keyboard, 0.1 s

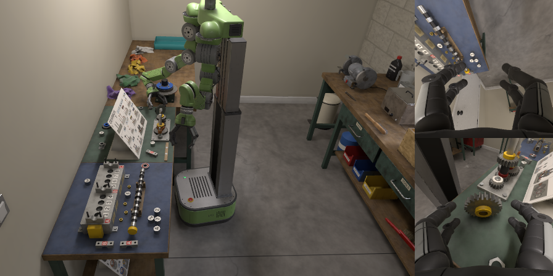R -305 1156 1996, 45 51 -74, -81 -11 -57, 99, tips 18 -58 146, 18 57 147, -18 57 147, -18 -57 147. L -76 892 1187, -9 93 -37, 97 0 -26, 64, tips 18 40 146, 18 -40 147, -18 -40 146, -18 40 147. Base. Camera 2023, 3 58 81, 100 -5 0

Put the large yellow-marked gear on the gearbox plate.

R> d2 f7 s4 j1 x1 L> x1
